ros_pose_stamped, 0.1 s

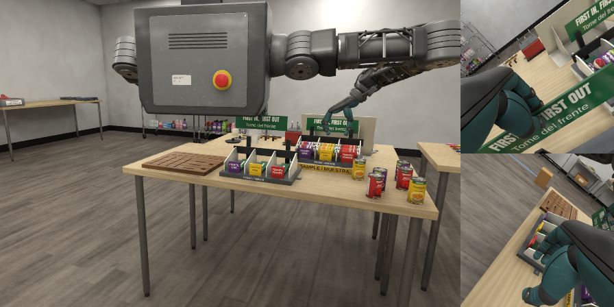R 372 -398 237, 0 0 -100, 14 99 0, 49, tips 15 15 124, 21 79 126, 4 79 125, -13 79 122. L 640 -77 247, 8 -4 -100, -98 20 -8, 0, tips 15 -41 123, 23 -53 126, 6 -53 125, -10 -43 57. Base. Camera -834 -244 431, 95 21 -24, 21 -98 0
right_pose: {position: {x: 0.3723, y: -0.3983, z: 0.2367}, orientation: {x: 0.072, y: 0.997, z: 0.000, w: 0.000}}
right_gripper: {position: 0.0485}
right_thumb: {thumb_x: 0.0148, thumb_y: 0.0151, thumb_z: 0.1243}
right_index: {index_x: 0.0206, index_y: 0.0787, index_z: 0.1256}
right_middle: {middle_x: 0.0039, middle_y: 0.0786, middle_z: 0.1252}
right_ring: {ring_x: -0.0129, ring_y: 0.0787, ring_z: 0.1220}
left_pose: {position: {x: 0.6399, y: -0.0769, z: 0.2473}, orientation: {x: -0.632, y: 0.774, z: -0.039, w: 0.018}}
left_gripper: {position: 0.0000}
left_thumb: {thumb_x: 0.0152, thumb_y: -0.0407, thumb_z: 0.1231}
left_index: {index_x: 0.0234, index_y: -0.0529, index_z: 0.1255}
left_middle: {middle_x: 0.0058, middle_y: -0.0527, middle_z: 0.1250}
left_ring: {ring_x: -0.0099, ring_y: -0.0427, ring_z: 0.0565}
base: {forward: 0.0000, left: 0.0000, turn_left: 0.000}

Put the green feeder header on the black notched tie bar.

right_pose: {position: {x: 0.3725, y: -0.3981, z: 0.2368}, orientation: {x: 0.072, y: 0.997, z: 0.000, w: 0.000}}
right_gripper: {position: 0.0486}
right_thumb: {thumb_x: 0.0147, thumb_y: 0.0152, thumb_z: 0.1243}
right_index: {index_x: 0.0206, index_y: 0.0785, index_z: 0.1256}
right_middle: {middle_x: 0.0040, middle_y: 0.0785, middle_z: 0.1253}
right_ring: {ring_x: -0.0129, ring_y: 0.0786, ring_z: 0.1220}
left_pose: {position: {x: 0.6290, y: -0.1134, z: 0.2323}, orientation: {x: -0.628, y: 0.777, z: -0.043, w: 0.020}}
left_thumb: {thumb_x: 0.0212, thumb_y: -0.0797, thumb_z: 0.0990}
left_index: {index_x: 0.0178, index_y: -0.0296, index_z: 0.1132}
left_middle: {middle_x: 0.0044, middle_y: -0.0307, middle_z: 0.1108}
